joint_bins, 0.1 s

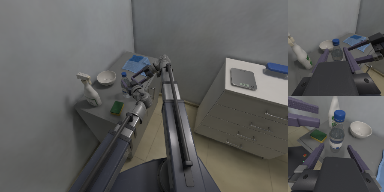R joints 22 99 99 55 -99 -96, 643 -202 139, 16 80 -57, 98 -19 0, 80. L joints -47 25 31 -71 -53 78, 591 -144 212, 96 8 -27, 9 -100 0, 50. Torso joints 586. Camera 32 -30 733, 60 -24 -77, -37 -93 0

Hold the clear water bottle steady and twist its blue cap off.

128 128 128 128 128 128 255 129 128 128 128 129 128 159 128
